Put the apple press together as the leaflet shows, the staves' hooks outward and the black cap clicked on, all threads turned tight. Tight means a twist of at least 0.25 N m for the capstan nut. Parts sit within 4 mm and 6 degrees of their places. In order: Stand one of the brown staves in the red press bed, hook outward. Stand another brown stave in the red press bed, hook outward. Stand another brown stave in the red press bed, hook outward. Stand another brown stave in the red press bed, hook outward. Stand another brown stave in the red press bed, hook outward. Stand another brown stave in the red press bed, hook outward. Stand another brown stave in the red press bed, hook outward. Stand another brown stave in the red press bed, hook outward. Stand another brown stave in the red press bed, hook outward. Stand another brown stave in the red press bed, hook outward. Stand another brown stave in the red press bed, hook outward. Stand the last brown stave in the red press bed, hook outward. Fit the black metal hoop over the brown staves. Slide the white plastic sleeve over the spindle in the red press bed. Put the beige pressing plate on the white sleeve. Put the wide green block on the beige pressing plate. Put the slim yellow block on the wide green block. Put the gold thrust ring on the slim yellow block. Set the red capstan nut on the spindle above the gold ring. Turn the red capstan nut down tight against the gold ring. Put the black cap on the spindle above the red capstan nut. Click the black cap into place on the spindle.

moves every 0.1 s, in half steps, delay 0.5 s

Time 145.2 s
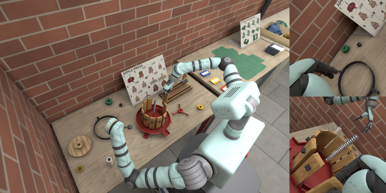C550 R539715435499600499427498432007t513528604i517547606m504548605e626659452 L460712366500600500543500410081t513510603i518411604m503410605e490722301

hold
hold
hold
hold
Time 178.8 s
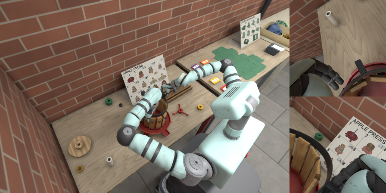C550 R537718439484596479424502565007t513523605i519543606m503543604e633662453 L512716394521590539536456582028t512481604i518440606m504441605e483662330

R500500497 L501500499
hold
hold
hold
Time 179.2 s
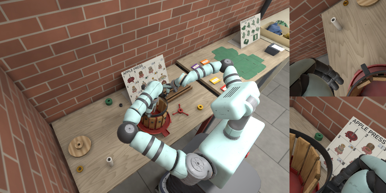C550 R537718439484596479424502565008t513523605i519543606m503543604e633661453 L512702394521590539536456582028t512481604i518440606m504441605e485653329

hold
L500502497501494501500
Rm501496498 L499504499503488503500
L496504502506480505500e497510500
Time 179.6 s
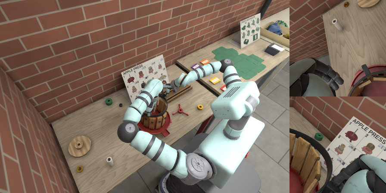C550 R537718438484596479424502565008t513523605i519543606m503543604e632661453 L512701394521590539536456582028t512481604i518440606m504441605e485653330

L493506502507470507500
L492506500509460508500e496514499
L492506500510452509500e494520500
Re499492499 L489508501513444509500e494522500
L487508499516436509500e493524496
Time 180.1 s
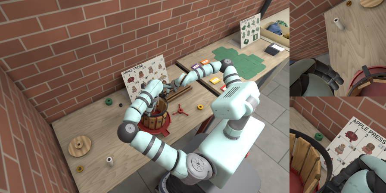C550 R537718438484596479424502565007t513523605i519543606m504543604e633661453 L512701394516589543529455584028t512481604i518440606m504441605e485654329

L487506496519430509500e493526496
L487506496522422506500e493528496
L488506495523414505500e491530492
L488508492526408502500e493532493
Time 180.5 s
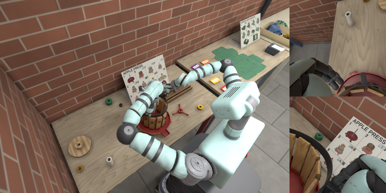C550 R537718438484596479424502565007t513523605i519543606m504543604e632661453 L508703395493586551501449586028t512481604i518440606m504441605e483658329

L490508491528404499500e492534490
L494508489531400496500e494536492
L497508489532396491500e494536489
L498508490533394487500e492536485
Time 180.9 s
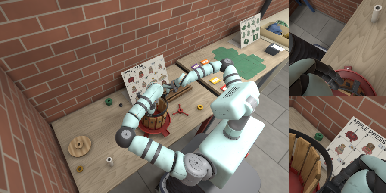C550 R537718438484596479424502565007t513523605i519543606m504543604e632660453 L504703395458576549459436565028t512481604i518440606m504441605e482664327

L500508492535394483500e494536486
L503508494536394478500e495536485
L503506497537394474500e496536483
L503502500537398471500e496534483
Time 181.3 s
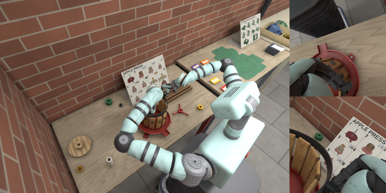C550 R537718438484596479424502565007t513523605i519543606m504543604e632660453 L502705392432570522429430503028t512481604i518440606m504441605e480672325

L504502504537402468500e496534483
L502500507538406467500e498532482
L500496508538410467500e498530482
L498494509537418466500e499528483
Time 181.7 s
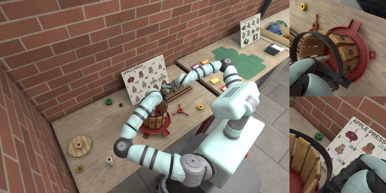C550 R537718438484596479424502565007t513523605i519543606m504543604e632660453 L502706390440579488446450432028t512481604i518440606m504441605e479679322

L495492509534426466500e501526484
L495492509532432467500e502524486
L493492507530438470500e501520487
L492492506527448473500e501518487
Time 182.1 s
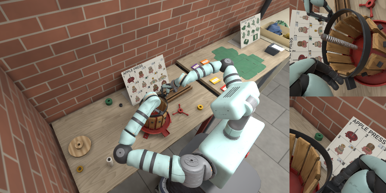C550 R537718438484596479424502565007t513523605i519543606m504543604e632660453 L503706392475595482500481402028t512481604i518440606m504441605e478686318

L492490506523458478500e501514490
L492492503519466482500e501510493
L496494502515474487500e501508496
L497498500509482490500
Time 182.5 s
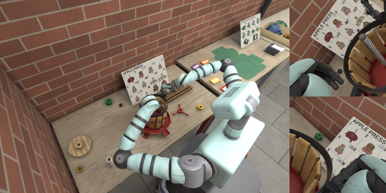C550 R537718438484596479424502565007t513523605i519543606m504543604e632660453 L502705395505600501548498412028t512481604i518440606m504441605e478691314

L499498499
hold
hold
L500522500495500490500
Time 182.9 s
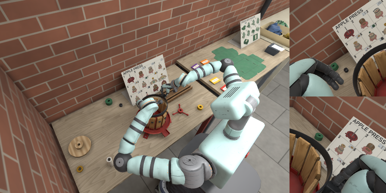C550 R537718438484596479424502565007t513523605i519543606m504543604e632661453 L501702397517597519570501429028t512481604i518440606m504441605e478694312

L497546500489500482500
L496558502486500479500
L496560502486500479500t500498501i500502500m500501501e511536499
L499558499492500488500t501497500i500503499m500501500
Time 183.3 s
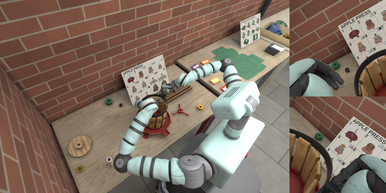C550 R537718438484596479424502565007t513523605i519543606m504543604e632660453 L500702397519596521573501431028t512481604i518440606m504441605e478694312

L501550499498500496500t501493499i500506499m500502500
L503530497t500499500i500501500m500501500
hold
hold
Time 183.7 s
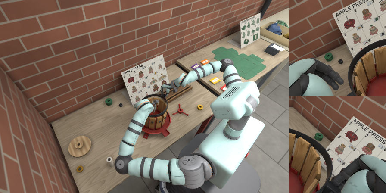C550 R537718438484596479424502565007t513523605i519543606m504543604e632660453 L500713397533594512572483432028t512481604i518441606m504441605e480700311

Lt500498500i500502500m500503500
Lt500495500i500505500m500505500
Lm500505500
Lt500496500i500505500m500505500
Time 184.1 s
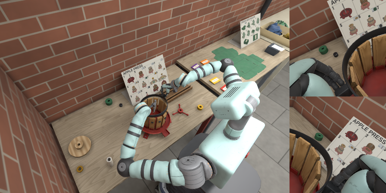C550 R537718438484596479424502565007t513523605i519543606m504543604e632660453 L500720397535593511571481432023t513479604i518443605m504443605e482705310

Lt500496500i500505500m500505500
Lt500496500i500505500m500505500
Lt500496500i500505500m500506500
Lt500497499i500502499m500501499
Lt501492497i500504498m500502498
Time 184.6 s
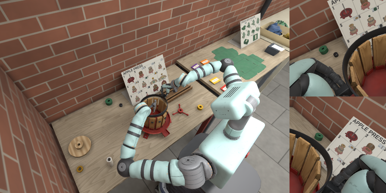C550 R537718438484596479424502565007t513523605i519543606m504543604e632660453 L500720397535593511571481432013t513474604i518448605m504448605e482705310

Lt501487495i499507497m500503497
L501500499
R504496496503502503500 L501492499502502504500t501488496i499508497m500505498
R507492493503504506500 L501484499503504508500
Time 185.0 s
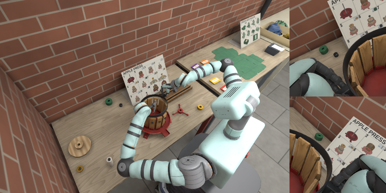C550 R537718438484596479424502565008t513523605i519543606m504543605e632660453 L500720397535593511571481432009t513473605i518452606m504452606e482705310

R509490490505506507500 L501480499508508512500
R513492485506510508500 L501480499509510514500
R517494481506512508500 L500484497509512514500
R517496478505512510500 L500490497509514514500
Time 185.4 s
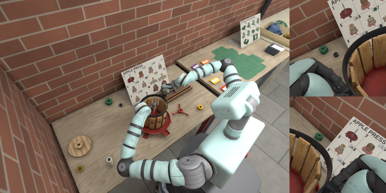C550 R537718438483596479425501566007t513523605i519543606m504543605e632660453 L500719397534593511571483432008t513471604i517451605m503451605e482704310

R516496479505514507500 L499496499506514511500
R516498479502514504500 L497498500505512507500
R512500484501510501500 L497500500503510503500
R508500488
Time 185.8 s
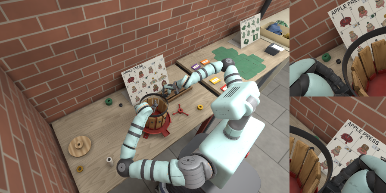C550 R540716436477596484430494571007t513523605i519543606m504543605e634660453 L499715397525596515567494426008t513471604i517452605m503451605e481704309

R505500494500502500500 L501500499500502500500
Ri498493497m500495497
hold
hold
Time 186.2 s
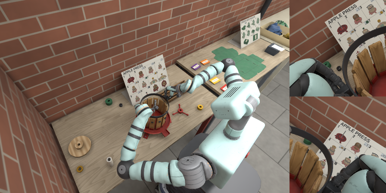C550 R542716432472595489437490577007t513523605i519543606m504543605e634660453 L498715397521596516560500420008t513471604i517452605m503451605e482706308

hold
hold
hold
hold
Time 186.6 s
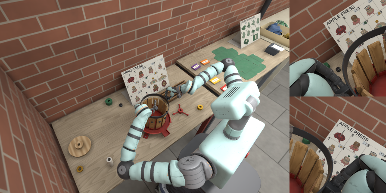C550 R543716431471595489438490578007t513523605i518543606m504543604e634660453 L498715398522596516559500419008t513471604i517452605m503451605e482706308

hold
hold
hold
hold
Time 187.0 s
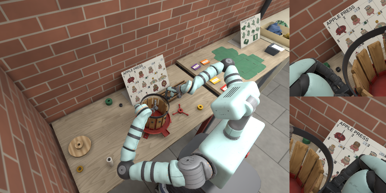C550 R543716431471595489438490578007t513523605i518543605m504543604e634660453 L498715398522596516559500419008t513471604i517452605m503451605e482706308

hold
hold
R501502499
R501504499 L501504499
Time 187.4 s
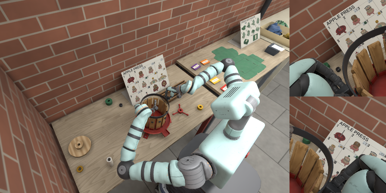C550 R543716431471595489438490578007t513523605i518543606m504543604e634660453 L498715398522596516559500419008t513471604i517452605m503451605e482706308

R501508499 L500506500499502501500
R501508499497500500500 L500506500497502500500
R503508500 L499506499
R503510500 L500510497
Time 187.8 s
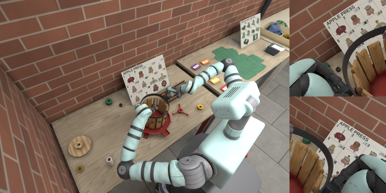C550 R543716431471595489438490578007t513523605i518543606m504543604e634660453 L498715398522596516559500419008t513471604i517452605m503451605e482706308

R503512497 L501512499
R503512497 L501510499
R501510499 L501510499
R501510499 L503512497
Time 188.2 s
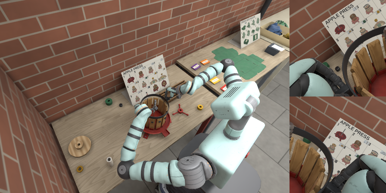C550 R542718431472595488438491578007t513523605i518543606m504543604e634661453 L498716398522596515558499419008t513471604i517452605m503451605e482706308

R503510500 L501512496
R503510500 L500510497e504512501
R501512499t500516495i500494498 L501510499
R501512499 L501510499
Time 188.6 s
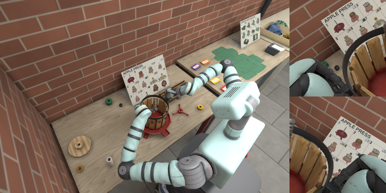C550 R542720431472595488438491578007t513523605i518543606m504542604e633663453 L498719398522597515559499419008t513471604i517452605m503451605e483708307

R503510500 L501510499t500488496
R504510498 L501512499
R503510497 L500512497
R501512499 L500510497
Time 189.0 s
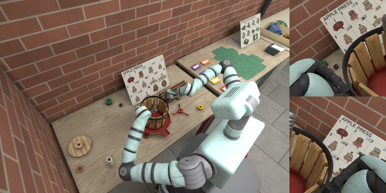C550 R542723431472595488438491578007t513523605i518543606m504543604e633665453 L498722398522597515558499419008t513471604i517452605m503451605e484711307

R501512499 L501510499
R503510500 L503510497
R504510498 L503510497
R503510497 L500512497
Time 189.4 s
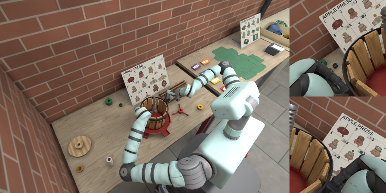C550 R543725431471595488438491578007t513523605i519543606m504543604e633667454 L498724398522597515558499419008t513471604i517452605m503451605e484712306

R501508499 L500510497
R501506499
hold
R500500500 L500500500
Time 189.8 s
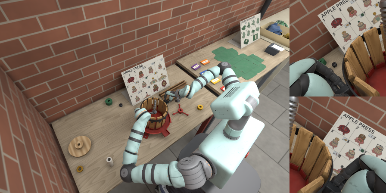C550 R543728432471595488438491578007t513524605i519543606m504543604e632668454 L498726398522596515559499419008t513471604i517452605m503451605e485714306

hold
R503502500
hold
hold
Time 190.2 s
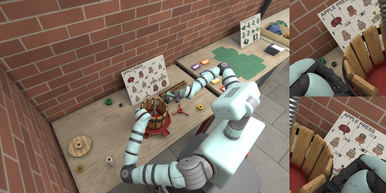C550 R542728431471595488438491578007t513524605i519543606m504543604e632669454 L498727398522596515559499419007t513471604i517452605m503451605e485714305

hold
Rt500515496 Lt500489497
Rt500507499i499497499m500497499 L501502499t500495499i500503499m500502499
Rt500499500i500501500m500501500 Lt500500499i500499500m500499500
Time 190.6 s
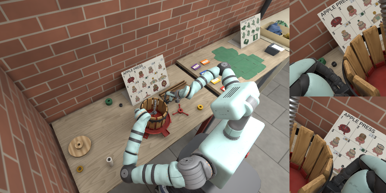C550 R542728432471595488438491578007t513524605i519543606m504543604e632669454 L498727398522596515559499419007t513471604i517452605m503451605e485714305

Lt500501500
Rt500499500i500502501m500502500 Lt500501500i500498500m500498500
Rt500499500i500503501m500503500 Lt500502500i500498500m500498500
Rt500498499i500505500m500504500 Lt500503500i500497500m500496500
Rt500493499i500512499m500512500 Lt500508500i500492500m500491500
Rt500489500i500520500m500517501 Lt500506500i500492500
Rt500490500i500521499m500516501
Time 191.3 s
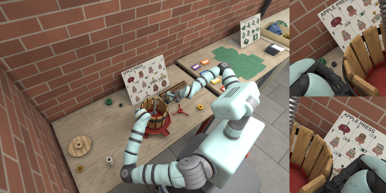C550 R543728432472595488438491578010t513521605i519543606m504544604e632669454 L498727398522597515559499419011t513473604i517450605m503450605e485714305

Rt500495500i499511499
Rt499500500
Rt500503500
hold
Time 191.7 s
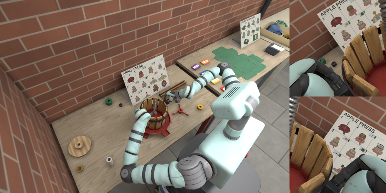C550 R543728432472595488438491578022t513517604i518551607m504552604e632669454 L498727398522597515559499419022t512478604i517445605m503443605e485714305

hold
hold
hold
hold
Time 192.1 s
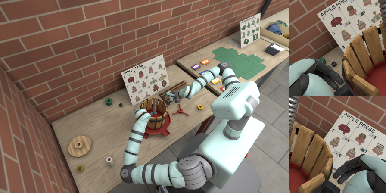C550 R543728432471595488438491578041t513512604i517566606m504565605e632669454 L498727398522597515559499419028t512481604i517441605m503440605e485714305

hold
L501484499
L501458499
R501484499 L494452489
R501458499 L485466475501500499500t500501500
R504448504501504499500 L466490451503500497500t500507500i500494500m500494500
R511454515504510493500 L447512425504500496500t500510500i500490500m500491500e503510408
R522466539505516486500 L435524408505500494500e513516390
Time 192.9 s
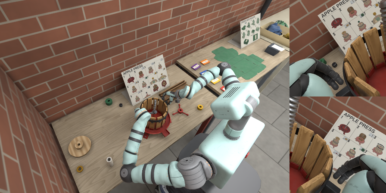C550 R543728432472595488438491578040t513513604i517566606m504565605e632669454 L498723398522597515559499419028t512481604i517441605m503440605e484711306

R533474565507524477500 L430528401504500493500e521512387
R541480580509530473500 L430528401504500493500e529508394
R544480586507530471500 L430528404504500496500e534504403
R538484575504526474500 L430530404504500496500e536504416
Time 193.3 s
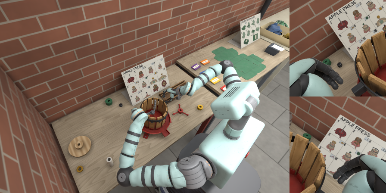C550 R544719433473596490440492580040t513513604i517566606m504565605e634662453 L491719388524596517559500419038t512486604i517435605m503435605e482709294

R527488554503520481500 L429530403503500494500e536506430
R516494530502512489500 L429530403503498494500e535508443
R508500512 L429530403505498494500e532506456
R504502501501502499500 L436528410504500496500e525506469
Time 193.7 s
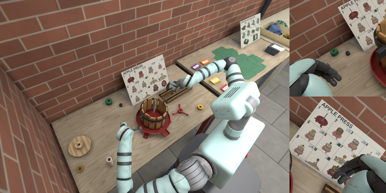C550 R552713450490600498457497590040t513513604i517566606m504565605e637655451 L475725367528594520558500419047t512490604i517431605m503431605e489712271

L447526425503500494500e516506482
L466530451
L485534478
L495526493
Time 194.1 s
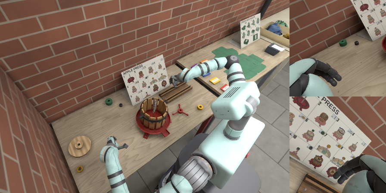C550 R556712458500600500465500594040t513513604i517566606m504565605e637653451 L459731345533591524559500419047t512490604i517431605m503431605e497713257

L501512499
hold
hold
hold
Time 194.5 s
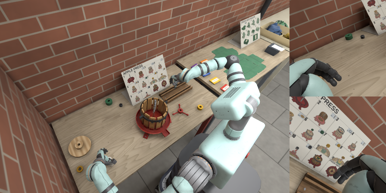C550 R556712458500600500466500594040t513513604i517566606m504565605e636652451 L451737334535590526559500419047t512490604i517431605m503431605e500716255

hold
R501502501
L503500503
hold
hold
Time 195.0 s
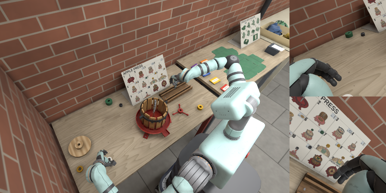C550 R556712458500600500466500594040t513513604i517566606m504565605e636652451 L451738334535590525559500419047t512490604i517431605m503431605e500716255

L501504499
L501522499
L501542499503500500500t500498500i500502500m500502500
L500550497t501495500i500503500
L501546499t500497500i500502500
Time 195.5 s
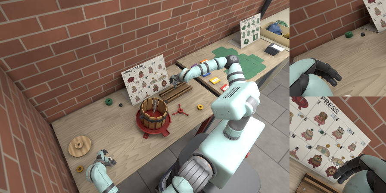C550 R556712458500600500466500594040t513513604i517566606m504565605e636653451 L451738334535590525559500419047t512490604i517431605m503431605e500716255

L503528500t500495500i500505500m500505500
Lt500496500i500505500m500505500
Lt500496500i500505500m500505500
Lt500496500i500505500m500505500
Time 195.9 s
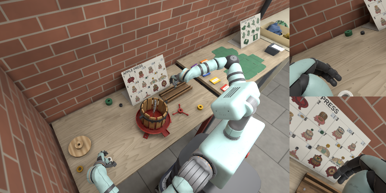C550 R556712458500600500466500594040t513513604i517566606m504565605e636653451 L451746334535590526559501419044t513489604i517432605m503432605e502720256

Lt500496500i500505500m500505500
Li500505500m500505500
Lt500496500i500505500m500505500
Lt500499500i500501500m500501500
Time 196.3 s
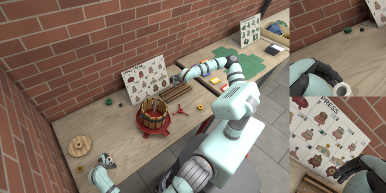C550 R556712458500600500466500594040t513513604i517566606m504565605e636653451 L451749334535590526559501419034t513484604i517437605m503437605e503722257

Lt500494499i500503499m500501499
Lt501489497i500505498m500503498
Lt501487497i500507498
L501498499t501487497i500508498m501505498
